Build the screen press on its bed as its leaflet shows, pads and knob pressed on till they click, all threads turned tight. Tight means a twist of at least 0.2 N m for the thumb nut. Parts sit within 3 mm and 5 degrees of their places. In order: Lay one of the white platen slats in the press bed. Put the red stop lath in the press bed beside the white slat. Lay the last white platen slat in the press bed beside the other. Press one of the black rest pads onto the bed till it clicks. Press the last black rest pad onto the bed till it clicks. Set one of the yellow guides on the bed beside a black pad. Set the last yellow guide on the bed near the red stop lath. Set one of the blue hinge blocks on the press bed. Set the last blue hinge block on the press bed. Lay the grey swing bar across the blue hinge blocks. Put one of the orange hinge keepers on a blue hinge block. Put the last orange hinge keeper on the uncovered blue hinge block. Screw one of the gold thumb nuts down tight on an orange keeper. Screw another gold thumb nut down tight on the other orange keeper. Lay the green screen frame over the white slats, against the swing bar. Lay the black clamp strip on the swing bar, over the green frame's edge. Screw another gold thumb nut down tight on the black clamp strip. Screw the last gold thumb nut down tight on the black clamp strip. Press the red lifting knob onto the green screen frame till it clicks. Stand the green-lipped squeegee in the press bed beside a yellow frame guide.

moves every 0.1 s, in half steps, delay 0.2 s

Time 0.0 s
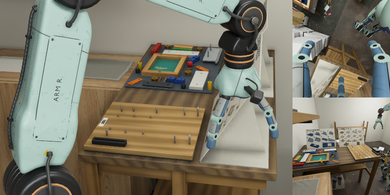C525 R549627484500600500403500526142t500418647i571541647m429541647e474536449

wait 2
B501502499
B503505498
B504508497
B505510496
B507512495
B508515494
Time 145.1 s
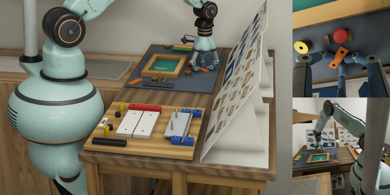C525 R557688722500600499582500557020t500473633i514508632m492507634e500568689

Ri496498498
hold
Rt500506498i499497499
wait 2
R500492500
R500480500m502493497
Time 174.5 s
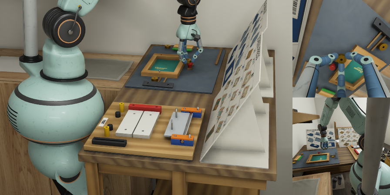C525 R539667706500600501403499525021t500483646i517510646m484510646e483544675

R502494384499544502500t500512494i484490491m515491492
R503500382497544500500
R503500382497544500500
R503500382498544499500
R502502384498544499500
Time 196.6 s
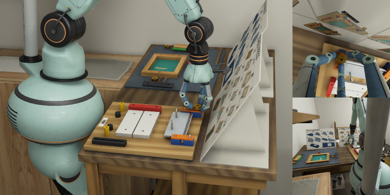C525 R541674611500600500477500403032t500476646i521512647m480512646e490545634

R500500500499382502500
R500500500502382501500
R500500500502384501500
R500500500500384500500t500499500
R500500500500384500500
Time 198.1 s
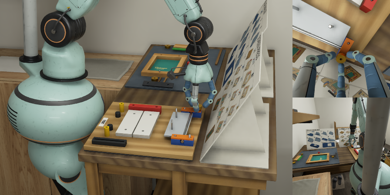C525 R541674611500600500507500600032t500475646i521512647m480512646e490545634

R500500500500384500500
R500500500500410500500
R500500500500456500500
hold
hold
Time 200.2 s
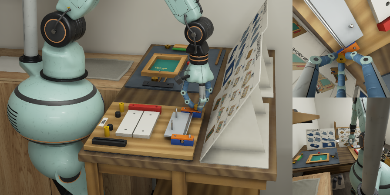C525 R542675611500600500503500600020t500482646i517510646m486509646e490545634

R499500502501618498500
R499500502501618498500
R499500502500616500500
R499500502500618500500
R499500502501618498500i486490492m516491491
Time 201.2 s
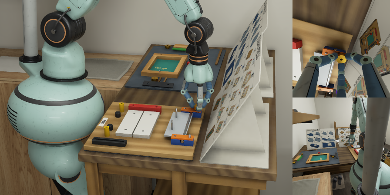C525 R541675611499600499577500437020t500482646i515510646m485509646e490546633

R502500501500618500500i485489491m515490491
R502500501500616500500
R502500501498618499500
R502500501498620499500
R502500501500616497500
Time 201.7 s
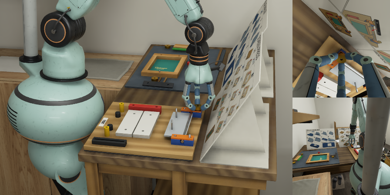C525 R541675611499600500476500403020t500482646i516510646m485509646e490546633

R502500501501618498500
R502500501500618500500
R503500500500618500500
R501500498500610500500
R500500500500570500500
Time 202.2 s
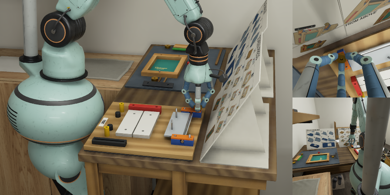C525 R541675611500600500403500478020t500482646i516510646m486510646e490546633

R500500500500526500500
hold
Rt499513494i483490491m513489492
R500500500500498500500t499510495i487492493m510492494
R500500500500490500500t500503498i496497498m504497498
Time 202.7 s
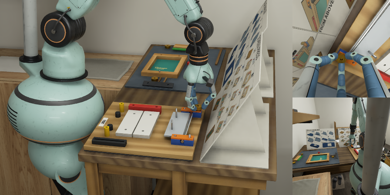C525 R541675611500600500402500520020t500482647i516510646m486509646e490546633

R500500500500476500500t500499500i501500500m499501500
R500500500500438500500t500497500i503501500m498502500
R500500500500402500500t500496500i504502500m496503500
R500500500500388500500
R500500500499386502500t500497500i502500500
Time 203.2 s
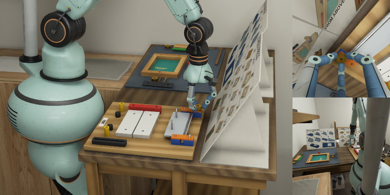C525 R541675611500600500400500496024t500480647i518512647m484510646e490545633

R500500500499384502500m498501500
R500500500500384500500
R500500500500386500500
R500500500500386500500
R500500500502384501500
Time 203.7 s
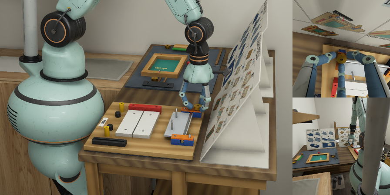C525 R541675611500600500457500410032t500476647i521512647m480512646e490545634

R500500500502384501500
R501500498500386500500
R500500500500384500500
R500500500500384500500
R500500500500384500500
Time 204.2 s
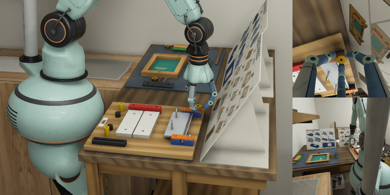C525 R541675611500600500561500420032t500476647i521512647m480513646e490546633

R500500500499386502500
R500500500499384502500
R500500500500384500500
R500500500500384500500
R500500500500384500500
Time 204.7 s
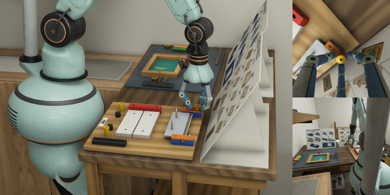C525 R541675611500600500599500517032t500476647i521512647m480513646e490546634

R500500500499384502500
R500500500499382502500
R500500500500386500500
R500500500500386500500
R500500500500384500500
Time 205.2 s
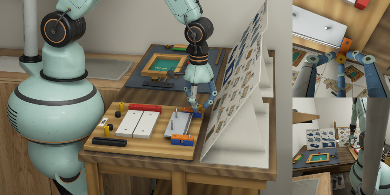C525 R541675611500600500519500598032t500476647i521512647m480513646e490545633

R500500500500384500500
R500500500500392500500
R500500500499432502500
hold
hold
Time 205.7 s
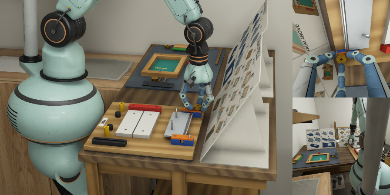C525 R541675611500600500426500567032t500476647i521512647m480513646e490546633

hold
Rt500505500i495497500m503497500
hold
Rt500505500m503498500
Rt500505500i499500500m504498500
Rt500500499m504498500
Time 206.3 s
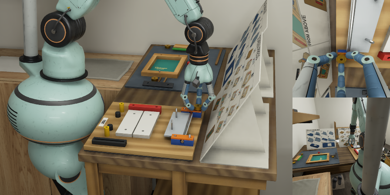C525 R541675611500600500423500564025t500480647i518510647m482510646e490546633

Rt500500499m504498500
Rt500507497i492495496m505497497
Rt500516494i481489490m515491491
Rt500519491i477487486m519489487
Ri478487487
R499500502501526498500m520488488
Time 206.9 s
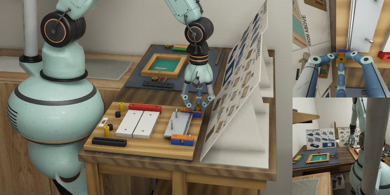C525 R541675611500600500423500564020t500482646i517509646m485509646e490546633

R499500502501572498500t500518491i478488486m520488487
R499500502500604500500t500520490i474487484m522486485
R499500502500614500500t500522488i472486482m524484483
R500500503500618500500t500523487i471485480m526484481
R500500503500618500500i471486481
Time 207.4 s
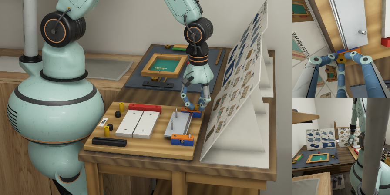C525 R541675611500600500470500595020t500483646i517508646m485509646e490545633

R502500501500616500500
R502500501501616498500
R502500501501616498500
R502500501500616500500
R502500501500616500500
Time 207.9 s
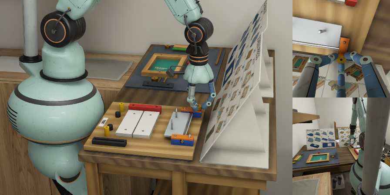C525 R541675611500600500571500570019t500483646i516508646m485509646e490546633

R502500501501616498500
R502500501501618498500
R502500501500618500500
R502500501500616500500
R502500501498616499500m526483481
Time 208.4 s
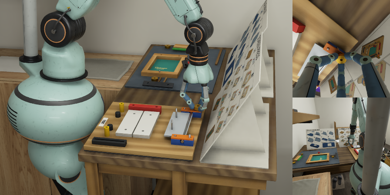C525 R541675611500600500595500468019t500483646i516508646m485509646e490546633

R502498501498618499500
R502500501501616498500
R500500500501616498500
R500498500500616500500t500522488i470489481m525481481
R502500501500590500500
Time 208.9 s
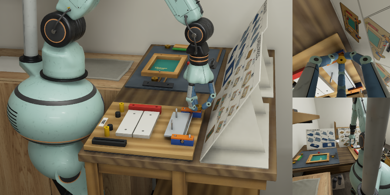C525 R541675611500600500526500403019t500483646i516507646m485510646e490546633

R500500500498544499500i468492481m522476481
hold
R502500501500502500500i467493481m519473481
hold
hold
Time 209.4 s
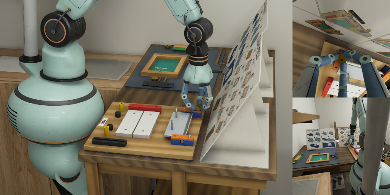C525 R541675611500600500464500407019t500483646i518506646m489514645e490546633

R500498500500516500500i467493481m519472481
R500500500500530500500
R500500500500522500500t501522488m519472480
hold
Rt501522488i471490482m519471480
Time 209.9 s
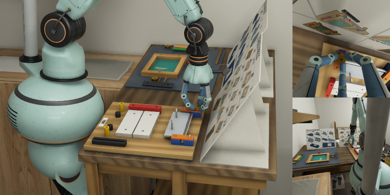C525 R541675611500600500453500412019t500483646i515510646m488513645e490546633

hold
R502500501500504500500
R502500501500512500500
R502500501500518500500t501523488m518470480
R502500501500514500500
hold
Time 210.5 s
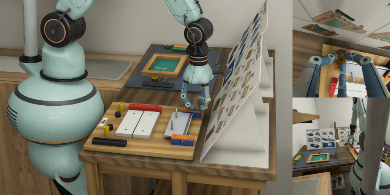C525 R541675611500600500448500414019t500483646i515510646m488512645e490546633

hold
Rt501518491i479491488m517477484
Rt500506498i492497497m506493497
Rt500499500i501501500m499500500
R502500501t500497500i502502500m497501500
Rt500495500i503503500m495501500
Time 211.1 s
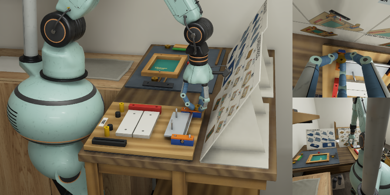C525 R541675611500600500445500417021t500482647i516509647m488513646e490546633

Rt500494500i504502500m493499500
Rt500496500m493499500
Rm496498501
hold
hold
